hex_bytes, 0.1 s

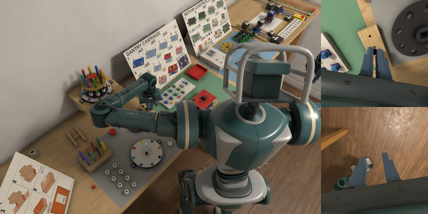R 809 972 956, -1 100 0, 96 1 -27, 30. L -60 1046 827, -1 100 1, -97 -1 -24, 7. Base. Camera 1946, 0 78 62, 100 0 0

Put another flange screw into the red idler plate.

800800800800800800B928197A271A7FF7FE74BFFF800800800
